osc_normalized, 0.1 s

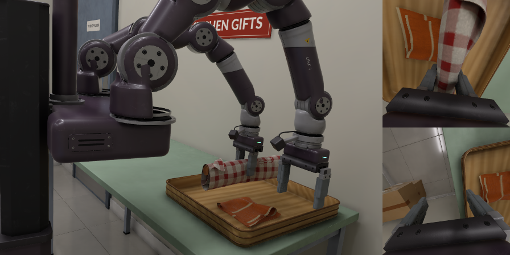R 441 -277 162, 0 0 -100, -10 99 0, 94. L 529 36 115, 0 0 -100, -10 99 0, 44. Base. Camera -169 -780 444, 49 85 -18, 87 -49 8

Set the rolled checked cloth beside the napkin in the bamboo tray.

[0.000, 0.000, 0.000, 0.000, 0.000, 0.000, -1.00, 0.000, 0.000, 0.000, 0.000, 0.000, 0.000, 0.28, 0.000, 0.000, 0.000]
